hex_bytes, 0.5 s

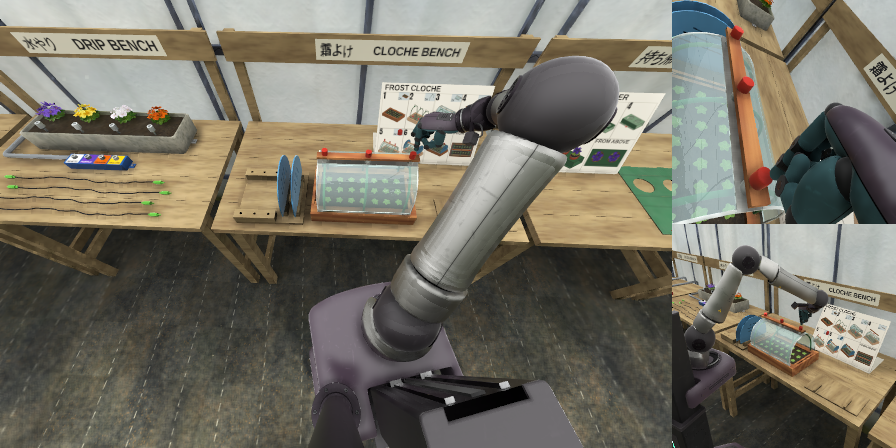R 250 524 582, -18 98 11, -82 -21 53, 0, tips 21 44 80, 17 47 124, 6 44 74, -10 40 67, -22 38 60. Base. Camera 787, 0 86 51, 100 0 0

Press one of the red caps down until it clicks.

8147C58F8800800800FFF800800800800800800800800800800800800800800800800800800
